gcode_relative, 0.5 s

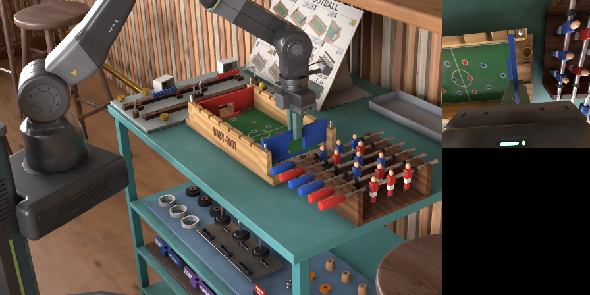R 461 -413 94, 0 0 -100, -33 -94 0, 8. Base. Camera -849 -1341 897, 66 59 -46, 64 -77 -7

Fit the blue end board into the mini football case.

G91 G1 X-0.6 Y0.1 Z-12.5 A0.0 B0.0 C0.0 S0.0
